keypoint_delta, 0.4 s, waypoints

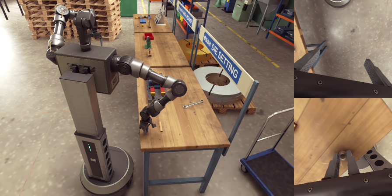R 6 1135 991, 0 100 0, -53 0 -85, 18. L -481 716 1715, 0 100 0, -97 0 24, 110. Base. Camera 1163, 1 62 78, 100 -1 0

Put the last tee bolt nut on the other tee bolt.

R509470591477500498524500503 L500500501 B500500500
